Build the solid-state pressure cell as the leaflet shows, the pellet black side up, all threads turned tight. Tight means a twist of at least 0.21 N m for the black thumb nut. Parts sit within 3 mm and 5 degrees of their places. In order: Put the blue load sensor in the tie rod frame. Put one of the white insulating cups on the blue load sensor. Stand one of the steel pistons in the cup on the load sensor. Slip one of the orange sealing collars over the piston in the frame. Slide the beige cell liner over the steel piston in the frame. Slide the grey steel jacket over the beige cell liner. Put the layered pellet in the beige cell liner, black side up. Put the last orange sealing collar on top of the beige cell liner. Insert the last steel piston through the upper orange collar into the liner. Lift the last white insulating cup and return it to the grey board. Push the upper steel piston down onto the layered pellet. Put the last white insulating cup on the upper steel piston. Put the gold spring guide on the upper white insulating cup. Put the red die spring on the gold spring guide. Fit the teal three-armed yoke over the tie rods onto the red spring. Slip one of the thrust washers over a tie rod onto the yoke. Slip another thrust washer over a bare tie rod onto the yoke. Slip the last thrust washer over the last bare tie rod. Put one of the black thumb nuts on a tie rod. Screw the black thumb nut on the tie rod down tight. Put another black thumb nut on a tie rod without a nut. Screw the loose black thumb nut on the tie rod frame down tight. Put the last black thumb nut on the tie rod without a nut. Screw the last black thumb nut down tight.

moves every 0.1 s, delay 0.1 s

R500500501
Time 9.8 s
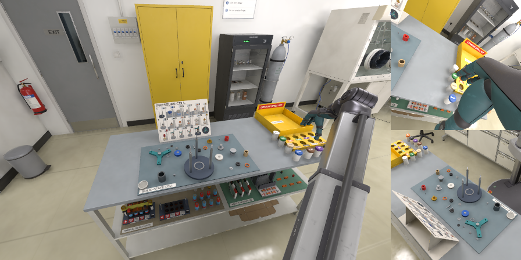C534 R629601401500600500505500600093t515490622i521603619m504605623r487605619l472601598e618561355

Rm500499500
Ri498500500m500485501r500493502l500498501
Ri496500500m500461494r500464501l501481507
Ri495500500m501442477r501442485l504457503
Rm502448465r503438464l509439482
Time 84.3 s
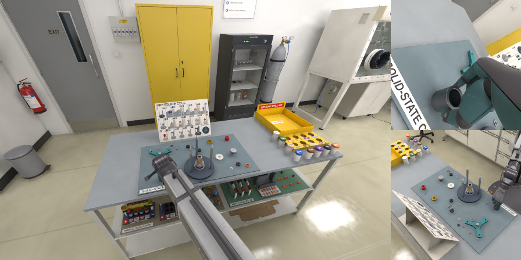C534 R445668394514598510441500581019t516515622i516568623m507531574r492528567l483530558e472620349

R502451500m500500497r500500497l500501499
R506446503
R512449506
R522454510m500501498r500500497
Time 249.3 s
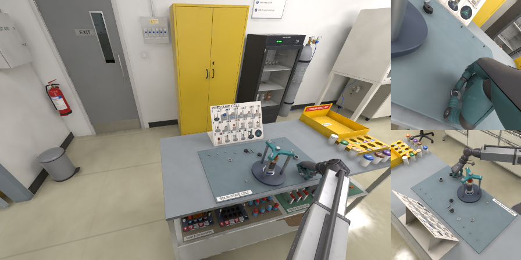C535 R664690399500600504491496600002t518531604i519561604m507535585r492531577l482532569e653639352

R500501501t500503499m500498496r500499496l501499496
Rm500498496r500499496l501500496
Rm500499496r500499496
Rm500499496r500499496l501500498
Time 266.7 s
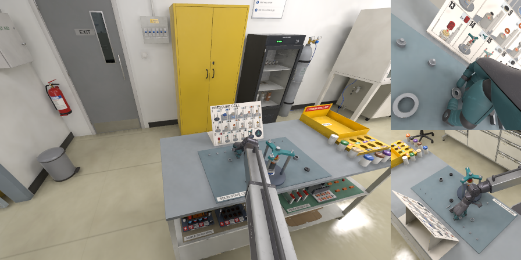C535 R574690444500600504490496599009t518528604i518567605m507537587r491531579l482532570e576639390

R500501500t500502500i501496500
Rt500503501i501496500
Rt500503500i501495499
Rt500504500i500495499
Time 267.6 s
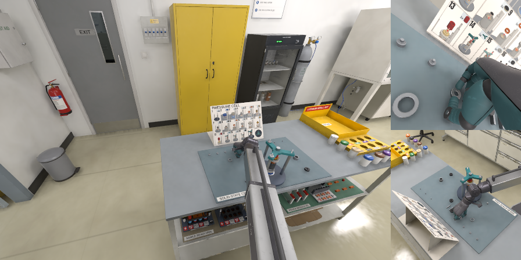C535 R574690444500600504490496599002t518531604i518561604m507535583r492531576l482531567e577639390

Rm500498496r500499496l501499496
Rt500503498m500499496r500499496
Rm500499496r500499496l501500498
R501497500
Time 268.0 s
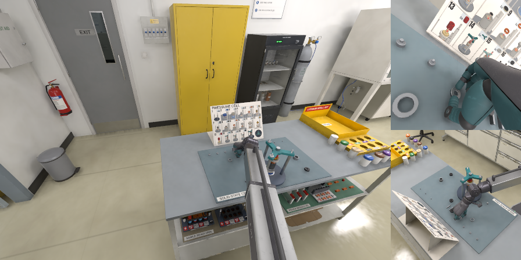C535 R574690444500600504490496599000t518532604i518561604m507533578r492529571l483530562e577639390

R502487500i501496498m500500497r500500496l501501499
R504475497
R509463493
R514457489500499500500
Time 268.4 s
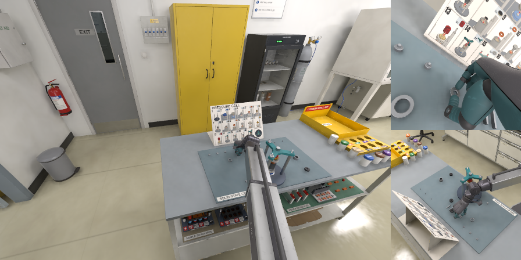C535 R576682443500600504490496599000t518533604i519562605m507533576r492529569l483531561e578630388

R517455486500498500500
R519456485
R520455484500498500500
R520456484
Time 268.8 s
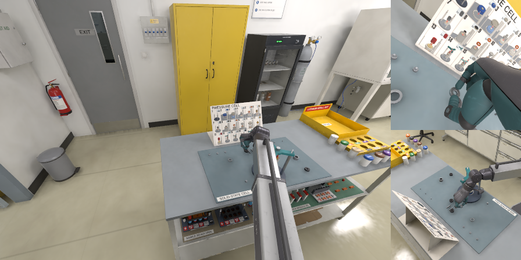C535 R583662437500600505488495599000t518533604i519562605m507533575r492530569l483531561e585613382

R520458483499498500500
R523459482499498500500
R525462480
R529466476500498500500
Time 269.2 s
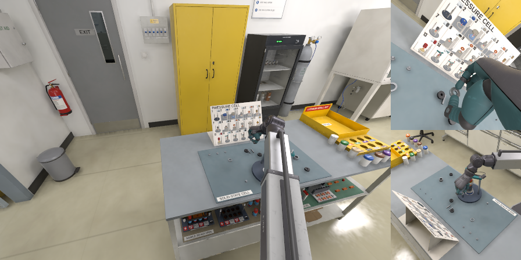C535 R592644429500600504486496599000t518533604i519562605m507533575r492530569l483531561e594598375

R532472473
R534478472499498500500
R536484470499497500500
R539489469
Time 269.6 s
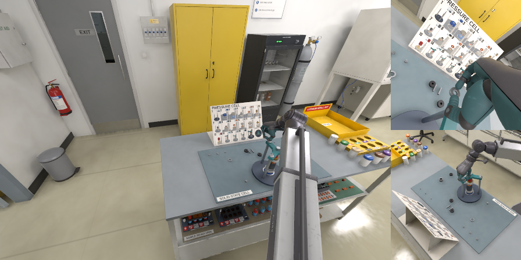C535 R606632416500600504482496598000t518533604i519562605m507533575r492530569l483531561e607589364

R539495468500498500500
R537500468
R535504470499498500500
R530507476
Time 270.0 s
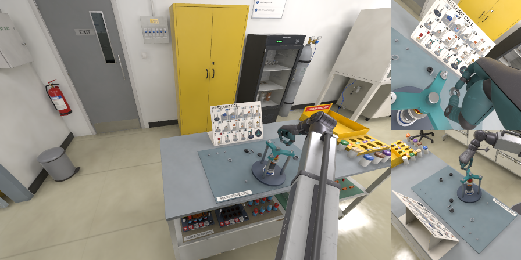C535 R623630402499600505480495598000t518533604i519562605m507533575r492530569l483531561e621589352

R521511484
R510511492
R503506498
hold
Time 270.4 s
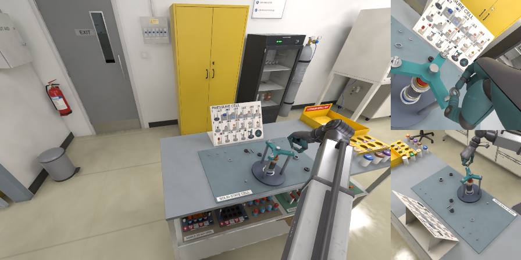C535 R630634396499600504479496598000t518533604i519562605m507533575r492530569l483531561e626592348

hold
hold
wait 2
R499500502
hold
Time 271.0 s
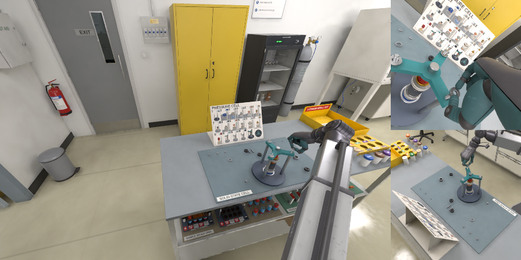C535 R630634396499600504479496598000t518533604i519562605m507533575r492530569l483531561e626592349

R500500501
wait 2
R500502501
R501504501
R501505501
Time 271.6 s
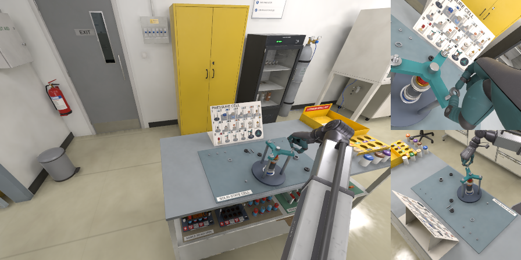C535 R630635396499600504479496598000t518533604i519562605m507533575r492530569l483531561e626593349

R501505500
R500505500
R500505501
R500505501
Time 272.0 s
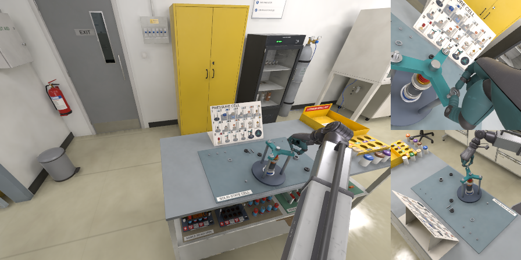C535 R630637396499600504479496598000t518533604i519562605m507533575r492530569l483531561e626595349

R500505501
R500505501t499501499r500500498
R500505501
R500505501
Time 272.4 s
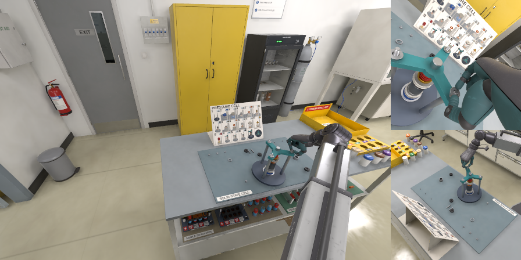C535 R631639396499600504479496598000t518533604i519562605m507533575r492530569l483531561e626596349

R500505500
R500505500
R500505501
R500504501
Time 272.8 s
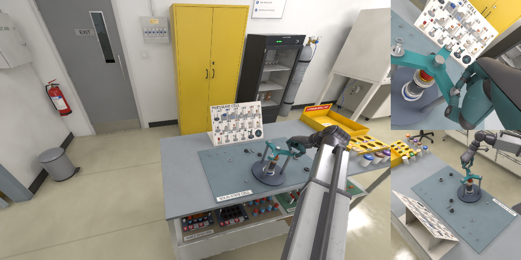C535 R631641396499600504479496598000t518532604i519562605m507533575r492530569l483531560e626598348

R500500501
hold
hold
hold
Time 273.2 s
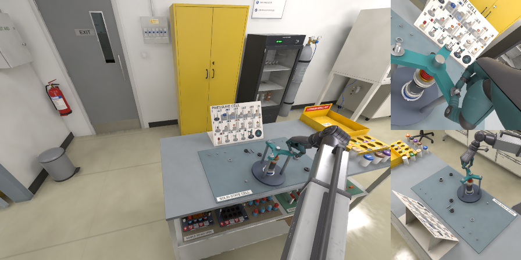C535 R631641396499600504479496598000t517532604i519562604m507533575r492530569l483531560e626598348

hold
hold
Ri500497499
R500499501t500500499i500499500r500500499l500500501
Rt500499500i500501500r500500499l500500499
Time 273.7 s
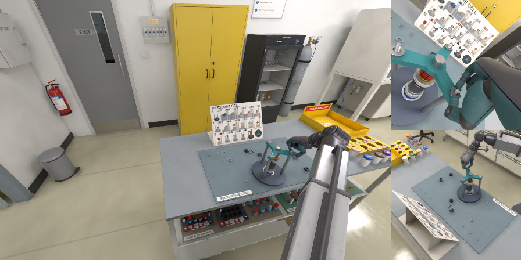C535 R631641396499600504479496598000t517532604i518562605m507533575r492530569l483531561e626598348

R500497500r499500500l501500500
R500489500t500498501i500501500r499500500l501500500
R500481501t500497500i499504500m500501503r500500503l500500504
R500478501m500502508l499500506
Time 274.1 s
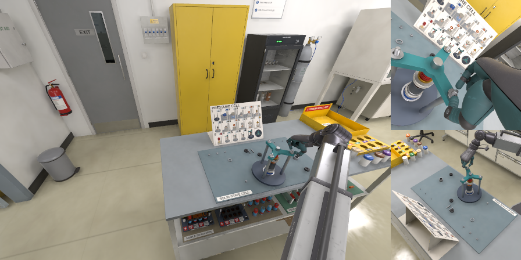C535 R631636396499600504479496598003t517530604i518563605m507533576r492530569l483531561e626594348

R500481501m500501504r500501503l499500505
R500488501m500501503r500501503
Rm499501503r499501503l500501502
Rr499501503l500501502
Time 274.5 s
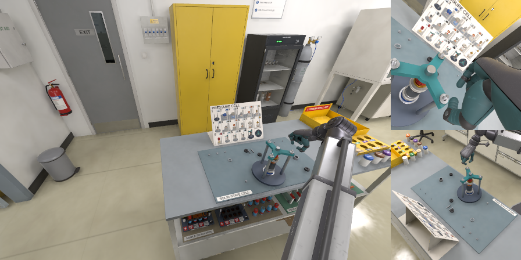C535 R631631396499600504479496598007t517529604i518566605m506535582r492531574l482531566e626589349

Rr499501503l500501502
Ri500500501m500501502l500501502
Rt501497504i500504506m500503506
Rt501489511i498516513m499514522r500500501
Rt501475517i503528514m498534535l501500501
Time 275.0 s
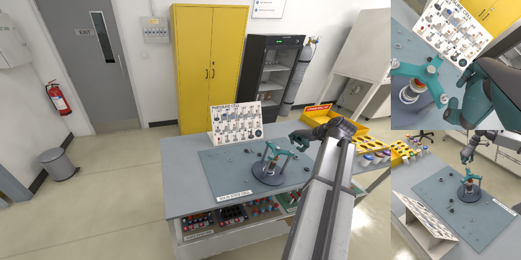C535 R631631396499600504479496598015t518525608i517572611m506538591r491531577l482532568e626589349

Rt499468514i504528509m498553532
Rt497472507i504520502m501556518r500500501l500500502
Ri504509500m502536505
Ri503505499m502520500
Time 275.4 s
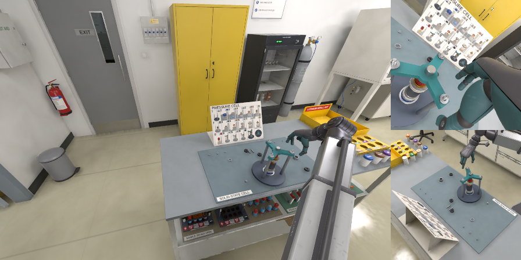C535 R631631396499600504479496598087t517494622i521600620m505593623r491531578l482532569e626589349

Rt499497500l500500501
R500499501t499503500i501500500m500498500
R498495504500503500500t499507500i500496501m500492500
R497491508500507500500t500510500i500493502m500489500
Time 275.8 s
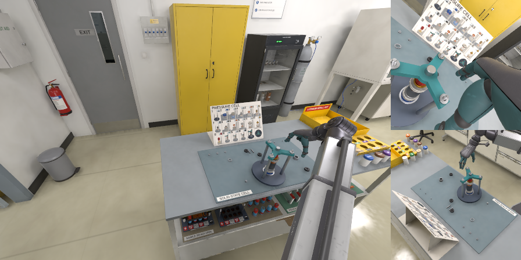C535 R630630396499600504481496598092t515494622i523601620m506600623r491531579l481532570e625588349

R496491512500512500500t500511500i500491502m500489500
R494493516500516501500t500511500m500489500
R494496517500518501500t500511500i500493502m500489500
R493499518500518500500t500510500i500492501m500495500
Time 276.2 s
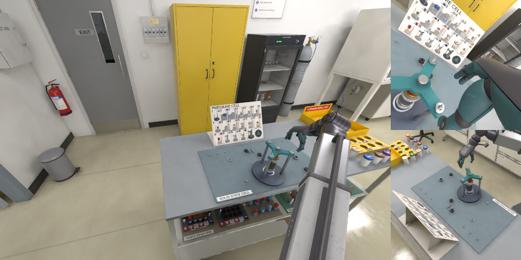C535 R628627401499600504499496600071t515505622i523593622m506588623r491531579l481532570e619586353

R493500518500518500500t500507500i500490501m500495500
R494500518500518500500
R494500517500518500500t500498500i500495500
R494500517499518500500t500499500
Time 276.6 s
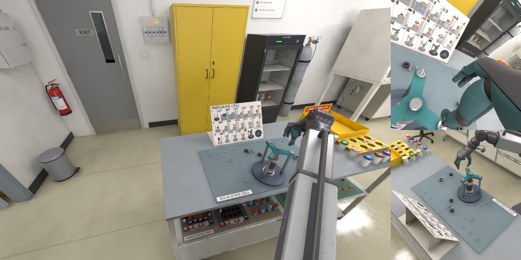C535 R626627409499600504526497596054t515513622i523583623m506582623r491531579l481532570e610586360

R493500517499518500500t500501500
R493500517500517500500t500502500i500498500m500498500r500500499
R494500518500518500500t500505499i500496500m500496499r501499496l501500498
R494500518500518500500t500501500i500499500m500499500r500500499l501501501
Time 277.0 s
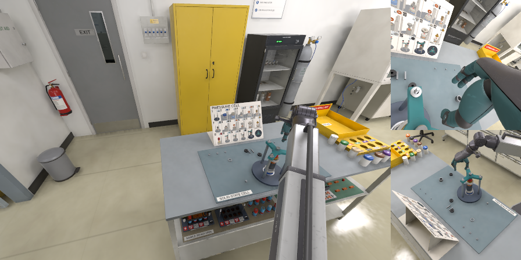C535 R623627416500600503551498586052t515513622i523581623m506581623r491531578l481532570e602585369

R494501517500518500500i500501500m500501500
R494501517499518500500r500500501
R494502517499518500500l500500501
R494505516500518500500
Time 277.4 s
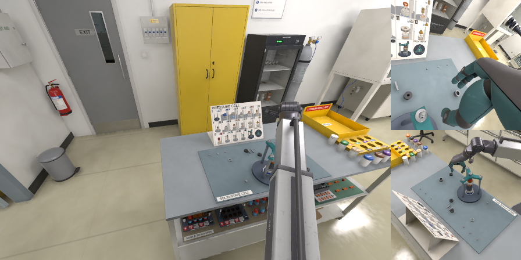C535 R620627423500600502573499568051t515514622i523581623m506581623r491532578l482532570e594585380

R495508514500518500500
R495510513499518500500
R496511513499518500500
R496513512500517500500
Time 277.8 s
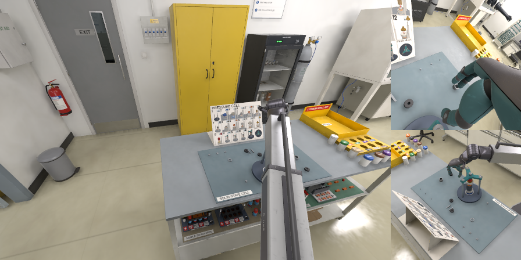C535 R618631429500600501589499546052t515514622i523581623m506581623r491531578l482532570e588588391

R496517511500517500500
R497519510499518500500
R498520509499518501500
R497522508500517501500
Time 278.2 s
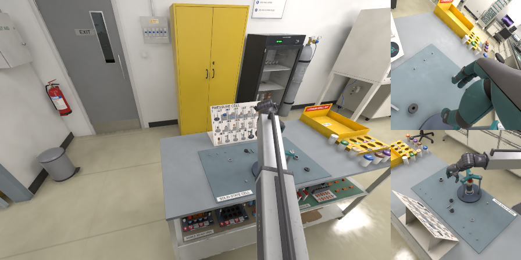C535 R617638434501600501598499520052t515514622i523581623m506581623r491531578l482532570e585595402

R497522508500517500500
R497524508499518500500
R498528508499516500500
R498535507499514501500
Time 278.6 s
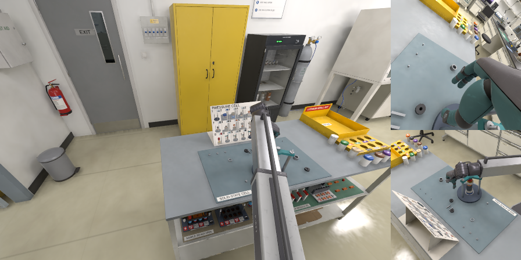C535 R615651438500600500600500490052t515514622i523581623m506581623r491531578l482532570e583604412

R499539504500509501500
R500542501500503500500
R500543500
R500540500
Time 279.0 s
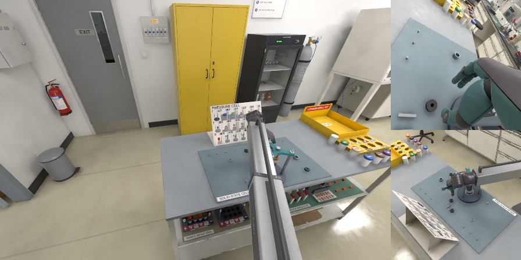C535 R615669438500600500598500483052t515514622i523581623m506581623r491531578l482532570e582620415

R500532500
R500522500
R501512500
hold
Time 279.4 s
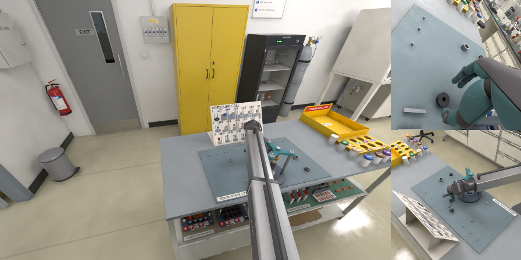C535 R615679438500600500599500483052t515514622i523581623m506581623r491531578l482532570e582629415

hold
R500499500
hold
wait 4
R500504501t500504500i500496500m500496500
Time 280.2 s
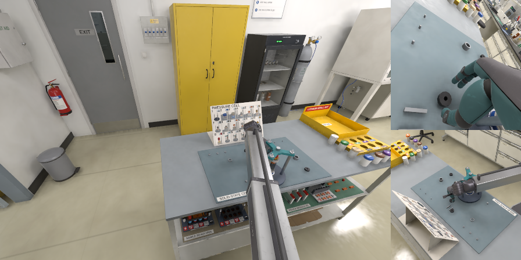C535 R615679438500600500599500483052t515514622i523581623m506581623r491531578l482532570e582629415

R499509503t500505500i500495500m500495500
R499511503i500495500m500495500
R500510502i500495500m500495500
R500508500i500496500m500495500
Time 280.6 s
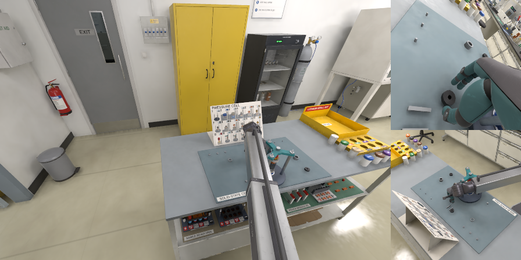C535 R615683439500600500599500483042t515519622i523576623m506576623r491531578l482532570e582632416

R500505500i500495500m500495500
R501502500t500502500i500496500m500495500
Rt500504500i500496500m500495500
Rt500505500i500495500m500495500
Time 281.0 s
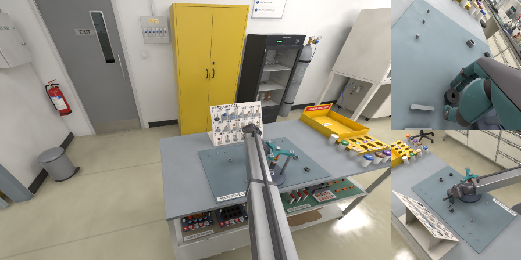C535 R615685439500600500599500483035t515520622i523570623m506570623r491531578l482532570e582634416

Rt500505500m500495500
Rt500505500i500495500m500495500
Rt500505500i500495500m500495500
Rt499500500i500495500m500499500
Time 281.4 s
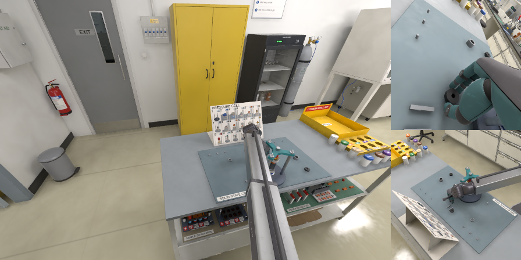C535 R615685439500600500599500483025t515525622i523566623m506564623r491531578l482532570e582634416

Rt500506499i500498500m500498499r500500499
Rt501514496i499496499m500495498r500499496l501500498
Rt502521493i499493498m500491496l502499496
Ri499491497r500499496
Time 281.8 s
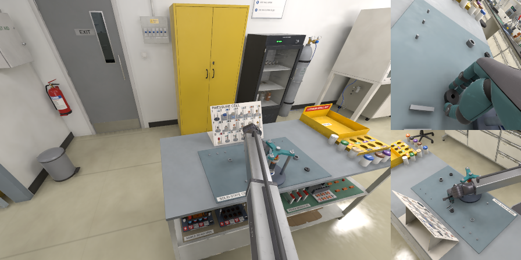C535 R615685439500600500599500483023t515526622i524565623m506564623r491531577l482532569e582634416

Rt502519494i499489498m500489496r500499496l502499496
R500498500r500499496l501499496
R500489500r500499496l501499496
R500476500r500499496l501499496
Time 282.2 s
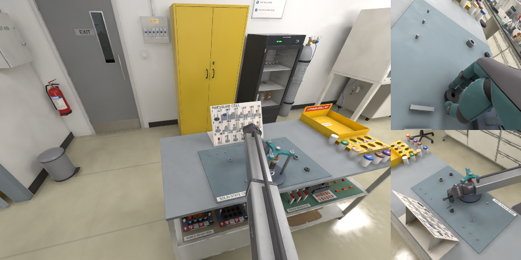C535 R615683439500600500599500483022t516527622i524564623m507563623r492530572l483530563e582632416

R500463500m499490496r500499496l501500497
R500454500r500499496l501500497
R500450499500498500500r500499496
R500450497500494500500
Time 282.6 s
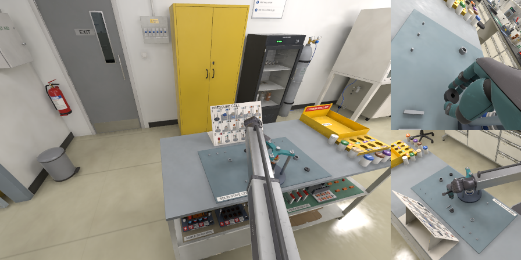C535 R615667439500600500599500483022t516526622i524564623m506563623r492529569l484530559e582615415

R499456494500489500500r500500496l500501499
R498461492500484500500
R498466491500483500500
R498469490500482500500
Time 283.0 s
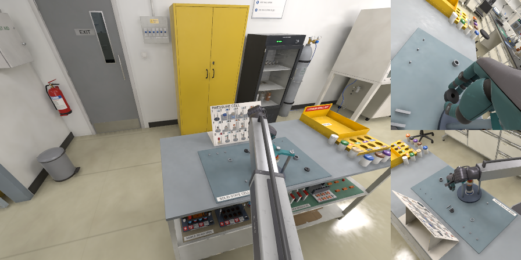C535 R614646436500600500600500505022t516526622i524564623m506563623r492528566l483531557e582600407

R497472490500482500500r500500497l500501500
R497474490500482500500
R497477488500482500500
R497479487500483500500
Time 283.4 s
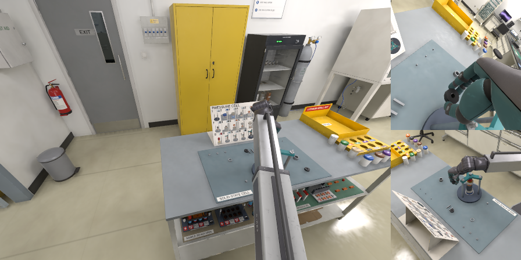C535 R612636432500600500596500529022t516526622i524564623m506563623r492528564l483531557e582590395

R497482486500483500500
R497486485500482500500
R496489484500482500500
R496491483500483500500
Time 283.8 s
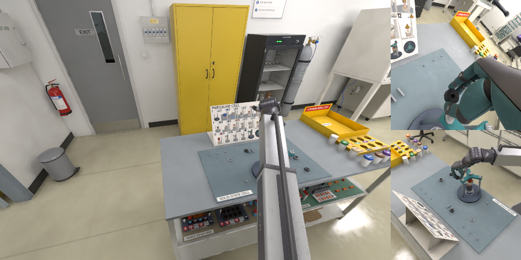C535 R611628425500600500584500554022t516526622i524564623m506563623r492528564l483532557e584585383

R496495482500483501500
R495497481500482501500
R495499480500482500500
R495500480500483500500
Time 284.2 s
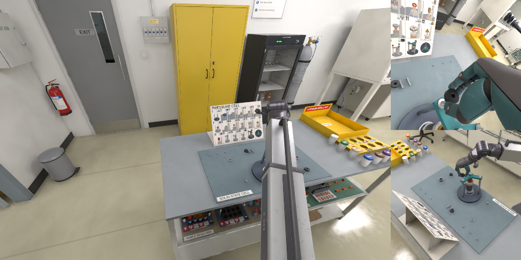C535 R608626416500600500564500576022t516526622i524564623m506563623r492528564l483532557e586584370

R494500480500482501500
R495500480500482501500
R495500480500482500500
R495500480500483500500
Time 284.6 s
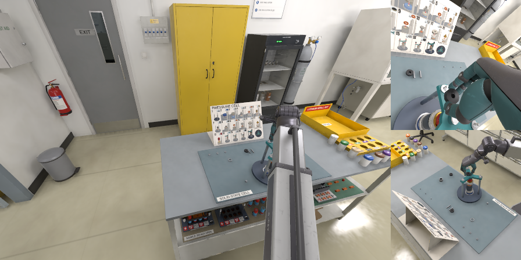C535 R606626408500600500544500590022t516526622i524564623m506563623r492528564l483532557e589585358

R495501480500483500500
R495501480500482501500
R495501480499482501500
R495501481499483500500
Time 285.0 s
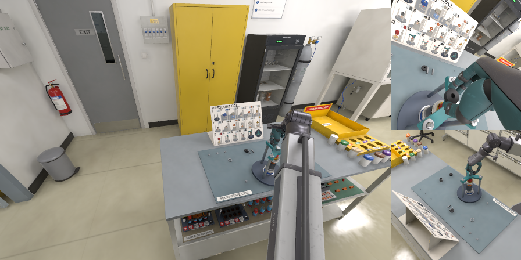C535 R603626399500600501519499598022t516526622i524564623m506563623r492528564l483532557e593585348

R496503482500484500500
R496505483500485501500
R497507488499489501500
R498509493499493500500
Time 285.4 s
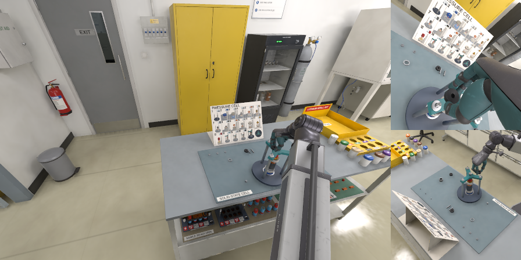C535 R601628391500600501496499600022t516526622i524563623m506563623r492528564l483532557e596587342

R499506497
hold
hold
hold
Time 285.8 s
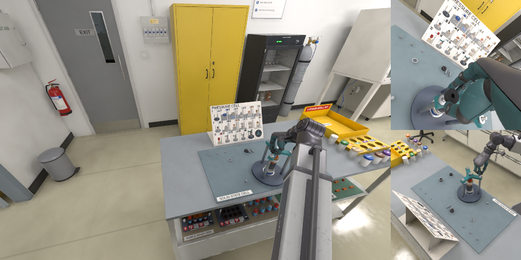C535 R601630389500600500492500600022t516526622i524564623m506563623r492528564l483532557e596588341

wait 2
R501501502t503520493i498490497l501499500
hold
R501501501500499500500
hold
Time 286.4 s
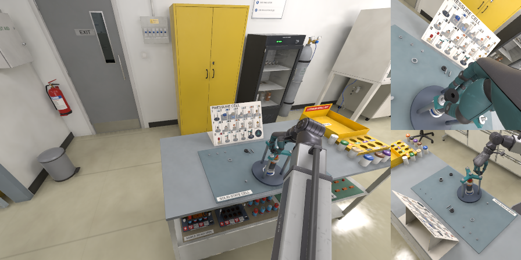C535 R601630390500600500491500600022t517527622i524564623m506563623r492528564l483531556e596588342

hold
Rt500519493
R499502500
R499505500
R499506501
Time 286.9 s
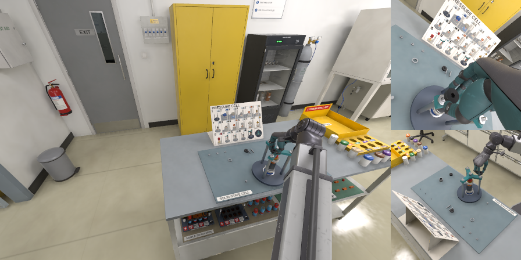C535 R601631389500600500491500600022t517527622i524564623m506563623r492528564l483531556e596589341

R500505501
R500505500
R500505500
R500506501
